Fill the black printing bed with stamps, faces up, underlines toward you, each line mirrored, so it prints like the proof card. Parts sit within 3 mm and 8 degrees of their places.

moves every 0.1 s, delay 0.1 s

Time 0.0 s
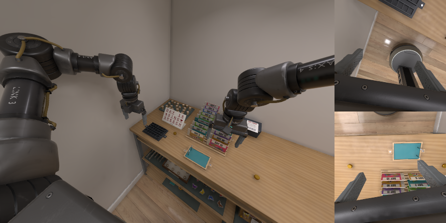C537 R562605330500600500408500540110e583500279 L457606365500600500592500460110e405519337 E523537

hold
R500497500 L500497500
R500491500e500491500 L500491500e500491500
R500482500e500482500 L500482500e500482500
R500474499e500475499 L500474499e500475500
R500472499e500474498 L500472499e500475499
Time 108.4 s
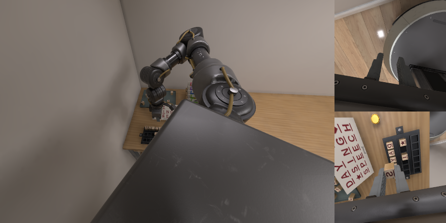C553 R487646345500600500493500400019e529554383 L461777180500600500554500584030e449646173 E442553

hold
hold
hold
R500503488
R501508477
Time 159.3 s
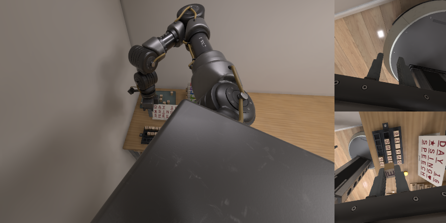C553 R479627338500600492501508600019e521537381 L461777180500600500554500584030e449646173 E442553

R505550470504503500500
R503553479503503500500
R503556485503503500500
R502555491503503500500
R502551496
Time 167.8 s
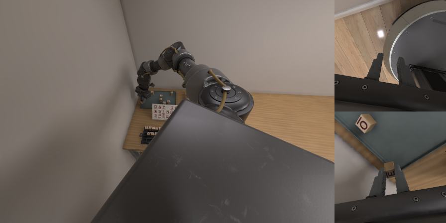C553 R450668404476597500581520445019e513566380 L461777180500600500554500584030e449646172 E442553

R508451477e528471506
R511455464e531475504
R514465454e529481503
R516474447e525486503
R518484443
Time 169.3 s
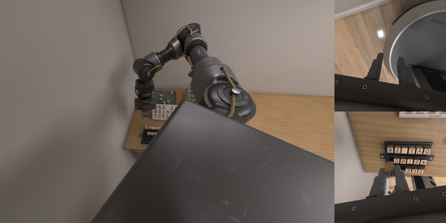C553 R468643344491598484597513522019e524551383 L461777180500600500554500584030e449646172 E442553

R511513468502457496500e456503493
R510516470502458496500e455506490
R509519473503457497500e454511487
R508523477503457498500e453517483
R507528480504458499500e456522482
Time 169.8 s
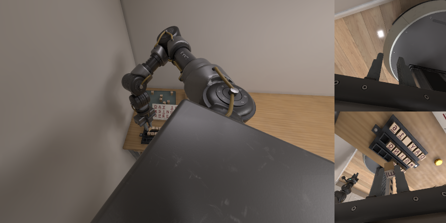C553 R473650330508599488558505581019e503553379 L461777180500600500554500584030e449646172 E442553

R505534486503466499500e464526482
R503537490502474500500
R501534495501486500500
R501527498
R500517501
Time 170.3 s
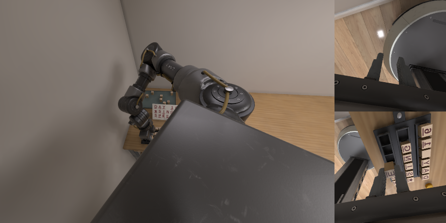C553 R475666323514599498508501600019e487566371 L461777180500600500554500584030e449646173 E442553

R500510501
R500504500
hold
hold
hold
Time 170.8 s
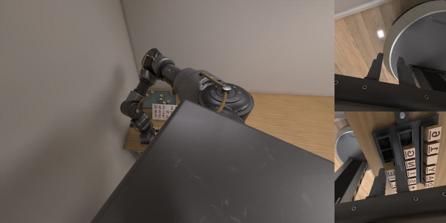C553 R475671323514599498508501600019e487570371 L461777180500600500554500584030e449646173 E442553

R500500500
R500502500
R500503500
R501505500
R501506500
R501506500
R500500500
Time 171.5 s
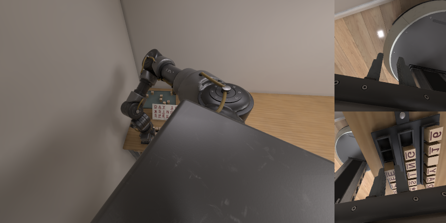C553 R475672323514599498508501600019e487571371 L461777180500600500554500584030e449646173 E442553

hold
hold
hold
hold
hold
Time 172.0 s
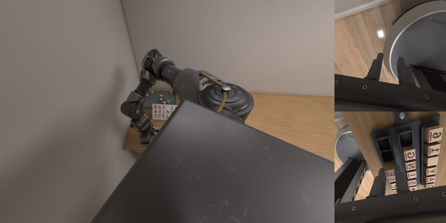C553 R475672323514599498508501600019e488571370 L461777180500600500554500584030e449646173 E442553

R501501500
R501503500
R501505500
R501507500
R500500500
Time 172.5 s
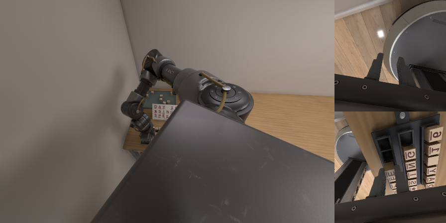C553 R475672323514599498508501600019e488571371 L461777180500600500554500584030e449646173 E442553

hold
hold
hold
hold
hold
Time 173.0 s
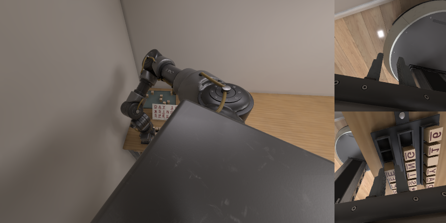C553 R475672323514599498508501600019e488571370 L461777180500600500554500584030e449646172 E442553

R501500500
R501501500
R501502500
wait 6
R500502499
hold
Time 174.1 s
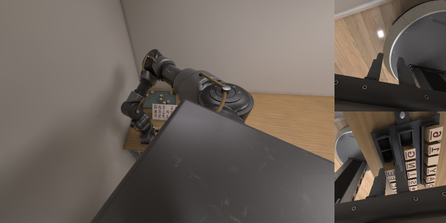C553 R475672323514599498508500600019e488571371 L461777180500600500554500584030e449646173 E442553

R500502501
hold
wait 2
R501502501
R502502502
R502502501
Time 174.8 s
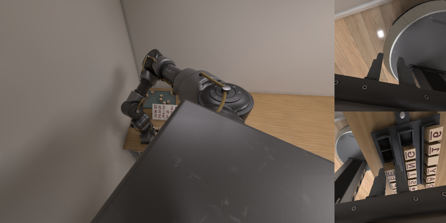C553 R475672323514599498508501600019e488571371 L461777180500600500554500584030e449646173 E442553

R502502500
R503502499
hold
R502502498
R502502497500500499500
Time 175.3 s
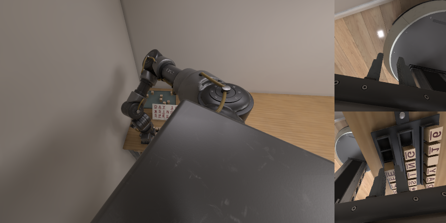C553 R476672323513599499508500600019e488571371 L461777180500600500554500584030e449646173 E442553

hold
R501502498
R500502497
hold
R499502498
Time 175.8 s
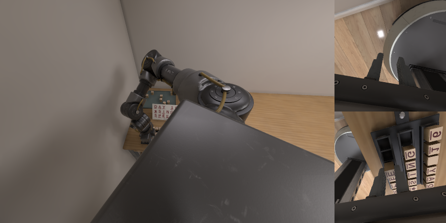C553 R475672323514599500508499600019e487571370 L461777180500600500554500584030e449646173 E442553

hold
R498501499
hold
R498502500
R499502501
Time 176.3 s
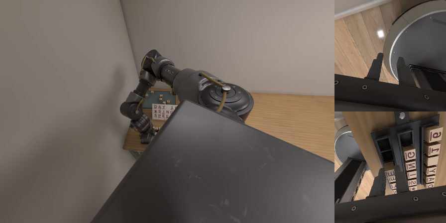C553 R475672323514599499508500600019e487571370 L461777180500600500554500584030e449646173 E442553

R500501500
R500501499
R500501499
R500502499
R500502499
